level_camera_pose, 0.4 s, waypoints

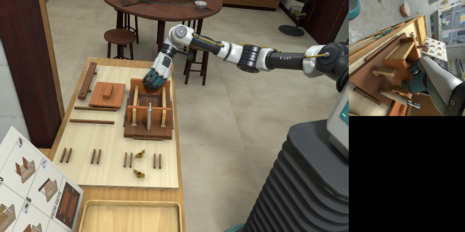R -26 671 1015, -55 84 0, 11 7 -99, 8, tips 15 34 124, 21 57 125, 4 56 125, -12 55 122, -28 53 109. Base. Camera 777, 7 63 77, 99 -10 0
R493668504445584500511507401008t500500500i500500500m500500500r500500500l500500500 B500500500

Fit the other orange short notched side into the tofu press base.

R493672504445584500511507401000t500507498i500497499m500498499r500499499l500501500 B500501500
